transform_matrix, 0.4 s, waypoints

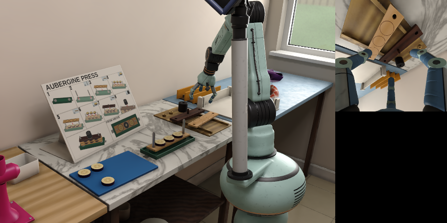R 391 -223 158, 34 -16 -93, 93 21 30, 95, tips 0 -56 146, 48 28 147, -48 28 147. Base. Camera -595 1218 721, 60 -72 -36, -75 -65 5
matrix: -0.143 0.931 0.337 0.391 0.966 0.205 -0.155 -0.223 -0.213 0.303 -0.929 0.158; gripper: 0.095; thumb: 0.000 -0.056 0.146; index: 0.048 0.028 0.147; middle: -0.048 0.028 0.147
base: 0.000 0.000 0.000

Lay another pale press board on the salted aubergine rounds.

matrix: -0.081 0.946 0.313 0.396 0.974 0.141 -0.175 -0.257 -0.210 0.291 -0.933 0.089; gripper: 0.096
